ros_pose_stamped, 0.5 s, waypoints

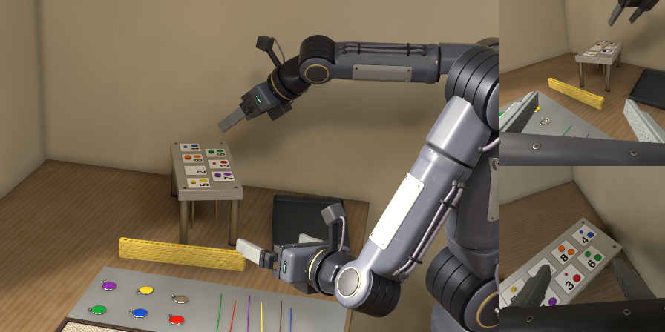R 639 169 212, 70 19 -68, 26 -97 0, 80. L 316 375 140, 97 -17 -17, -20 -97 -15, 110. Camera -488 1219 760, 66 -64 -39, -68 -73 6
right_pose: {position: {x: 0.6387, y: 0.1692, z: 0.2121}, orientation: {x: -0.910, y: -0.122, z: -0.394, w: 0.051}}
right_gripper: {position: 0.0797}
left_pose: {position: {x: 0.3158, y: 0.3748, z: 0.1403}, orientation: {x: 0.754, y: -0.125, z: 0.645, w: 0.007}}
left_gripper: {position: 0.1100}

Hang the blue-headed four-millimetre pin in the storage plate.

right_pose: {position: {x: 0.6327, y: 0.1670, z: 0.2144}, orientation: {x: -0.916, y: -0.123, z: -0.380, w: 0.047}}
left_pose: {position: {x: 0.3157, y: 0.3749, z: 0.1403}, orientation: {x: 0.754, y: -0.125, z: 0.645, w: 0.007}}
